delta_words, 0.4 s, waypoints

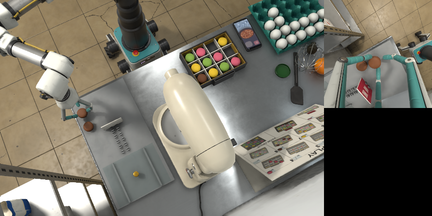R -380 1138 328, 0 100 0, 54 0 84, 41, tips 0 -28 199, 20 12 198, -25 16 200. Base. Camera 1189, -3 96 28, 100 3 0

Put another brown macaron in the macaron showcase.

R right 56 up 50 away 25 ccw 8 close 15t500504499i500500500m504495499 B500500500
